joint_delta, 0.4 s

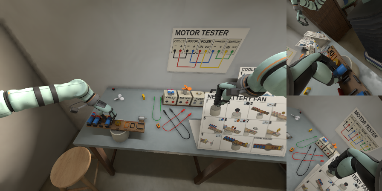R joints 61 77 -26 127 108 -112 95, 451 -254 1117, 0 0 -100, 100 1 0, 0, tips 11 33 103, 19 39 105, 3 40 105. L joints 78 75 -80 99 145 -65 -47, 464 220 957, -2 0 -100, 1 100 0, 16, tips 13 -26 104, 18 -54 105, 4 -54 104. Torso joints 260. Base. Camera 139 7 1397, 77 7 -64, 8 -100 -1

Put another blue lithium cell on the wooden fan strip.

R500499499498499500499501t500502499i500501500m500500500 L490492500493493506493485t501482493i499513496m500508497 B500500500
